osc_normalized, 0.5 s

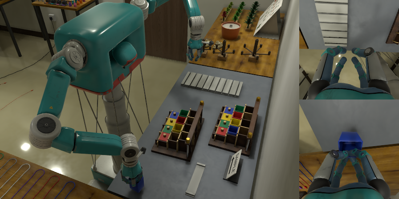R 365 -411 84, -1 -1 -100, 65 -76 0, 1, tips 0 -6 121, 7 0 122, 0 8 122, -7 0 122. L 325 379 229, -1 0 -100, 78 -63 -1, 23, tips 0 18 123, 18 0 123, 0 -18 123, -18 0 123. Base. Camera 784 -948 1045, -39 67 -62, 88 47 -5

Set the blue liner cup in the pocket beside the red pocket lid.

[0.035, 0.580, 0.259, 0.007, 0.018, -0.657, 1.00, 0.000, 0.000, 0.000, 0.000, 0.000, 0.000, 0.000, 0.000, 0.000, 0.000, 0.000, 0.000, 0.000, 0.000, 0.000, 0.000, 0.000, 0.000, 0.64, 0.000, 0.000, 0.000, 0.000, 0.000, 0.000, 0.000, 0.000, 0.000, 0.000, 0.000, 0.000, 0.000, 0.000, 0.000]
